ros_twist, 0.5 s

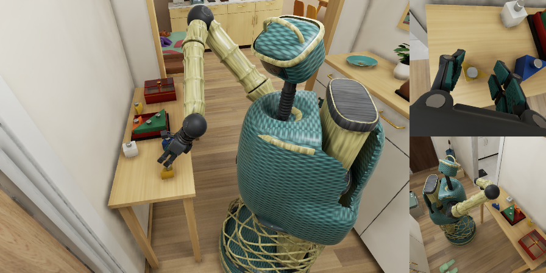R 482 113 122, 60 3 -80, 4 -100 0, 56. Base. Camera 104 673 775, 26 -72 -65, -95 -30 -5

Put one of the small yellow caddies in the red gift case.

twist: {linear: {x: 0.018, y: 0.009, z: -0.037}, angular: {x: 0.00, y: 0.00, z: 0.00}}
gripper: {position: 0.056}
cmd_vel: {linear: {x: 0.000, y: 0.000}, angular: {z: 0.000}}
